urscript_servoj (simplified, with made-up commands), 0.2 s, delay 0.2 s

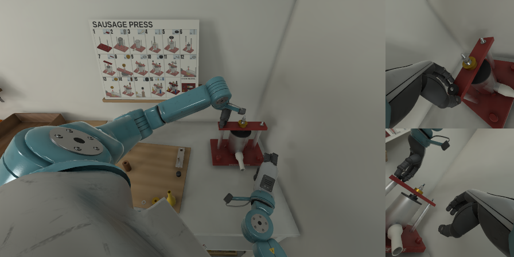R joints 24 -3 -63 81 -76 -44 98, 497 129 157, 77 34 -54, 55 6 83, 40, tips 15 19 124, 21 74 125, 4 74 125. L joints 43 46 -33 101 30 -88 52, 538 351 196, 0 -1 -100, -92 -40 0, 38, tips 15 -20 124, 24 -73 125, 6 -74 125. Torso joints 424. Base. Head 47 42. Camera 91 61 627, 50 54 -67, 74 -68 0
right: servoj([0.4105, -0.0480, -1.0928, 1.4094, -1.3268, -0.7689, 1.7167])
right: rq_move(149)
right: set_thumb([0.015, 0.019, 0.124])
right: set_index([0.021, 0.074, 0.125])
right: set_middle([0.004, 0.074, 0.125])
left: servoj([0.7506, 0.8028, -0.5727, 1.7630, 0.5207, -1.5275, 0.9018])
left: rq_move(154)
left: set_thumb([0.015, -0.020, 0.124])
left: set_index([0.024, -0.073, 0.125])
left: set_middle([0.006, -0.074, 0.125])
set_torso([0.424])
set_base([0.000, 0.000, 0.0000])
set_head([0.8268, 0.7392])

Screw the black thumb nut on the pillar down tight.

right: rq_move(148)
left: servoj([0.7603, 0.7737, -0.5775, 1.7583, 0.4680, -1.5918, 0.9741])
left: rq_move(226)
left: set_thumb([0.015, -0.035, 0.124])
left: set_index([0.024, -0.058, 0.125])
left: set_middle([0.006, -0.059, 0.125])
set_base([0.000, 0.000, -0.0002])
